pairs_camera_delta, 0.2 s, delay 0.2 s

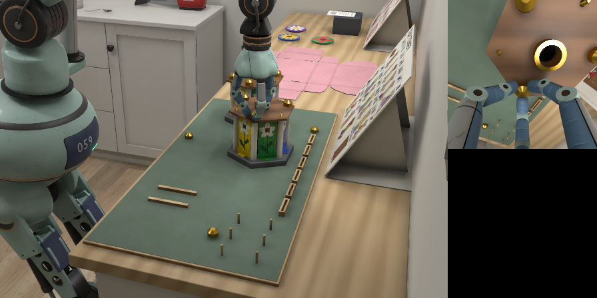R 70 -84 1209, 0 89 46, 95 15 -28, 17, tips 0 -16 146, 14 8 146, -14 8 146. Base. Camera 634, 0 -89 -46

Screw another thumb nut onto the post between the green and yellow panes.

rotation rx=+0.0 ry=+49.6 rz=+26.1 grip=-15 thumb thumb_x=+0 thumb_y=+9 thumb_z=-4 index index_x=-12 index_y=-6 index_z=-6 middle middle_x=+11 middle_y=-7 middle_z=-6 | base forward=+0 left=+0 turn_left=+0.0
